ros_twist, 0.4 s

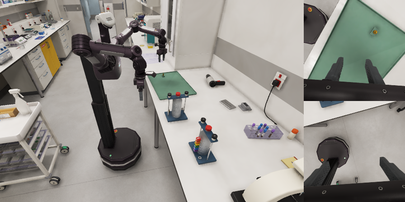R 322 -378 315, 0 0 -100, 0 -100 0, 110. L 524 356 256, -2 3 -100, 78 63 0, 48. Base. Camera 365 -1264 901, 2 81 -59, 100 -4 -1

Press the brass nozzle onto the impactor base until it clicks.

right_twist: {linear: {x: 0.002, y: 0.000, z: -0.001}, angular: {x: 0.00, y: 0.00, z: 0.00}}
right_gripper: {position: 0.110}
left_twist: {linear: {x: 0.047, y: 0.119, z: -0.190}, angular: {x: 0.35, y: 0.25, z: -0.33}}
left_gripper: {position: 0.035}
cmd_vel: {linear: {x: 0.000, y: 0.000}, angular: {z: 0.000}}
